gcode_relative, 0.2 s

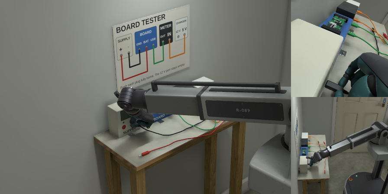R 745 114 34, 33 6 -94, -13 -99 -11, 0, tips 17 37 105, 19 58 104, 7 32 70, -8 29 65, -17 31 57. Base. Camera -550 1185 1041, 67 -58 -46, -67 -74 -4

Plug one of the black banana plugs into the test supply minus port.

G91 G1 X-0.5 Y0.0 Z0.4
M100 (thumb) -0.1 -1.3 -0.8
